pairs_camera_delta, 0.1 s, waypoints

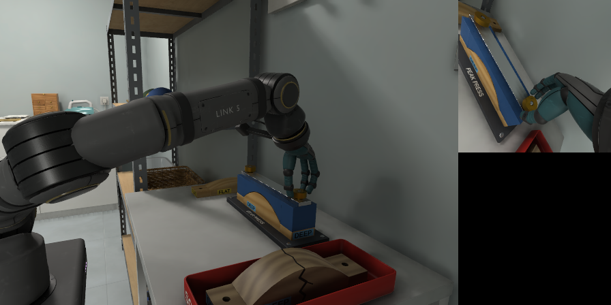R 137 74 595, -1 98 20, 72 -13 68, 38, tips 13 14 104, 18 64 105, 3 65 105. Base. Camera 1118, 1 -98 -20

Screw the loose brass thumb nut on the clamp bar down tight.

position x=+0 y=+1 z=+0 rotation rx=+0.4 ry=-15.5 rz=-3.4 grip=-6 thumb thumb_x=+0 thumb_y=+3 thumb_z=+0 index index_x=+0 index_y=-4 index_z=+0 middle middle_x=+0 middle_y=-4 middle_z=+0 | base forward=+0 left=+0 turn_left=+0.0
